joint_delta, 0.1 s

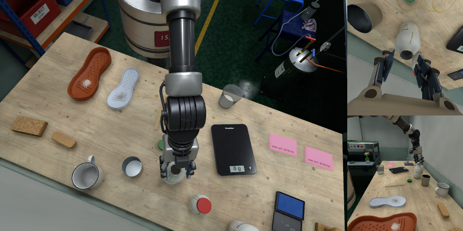R joints 18 64 57 0 40 0, 715 -226 1078, 32 -11 -94, 32 95 0, 60. Torso joints 245. Camera 746 -308 1650, -32 24 -92, 41 91 9

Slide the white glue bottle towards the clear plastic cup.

R500516486500496500500
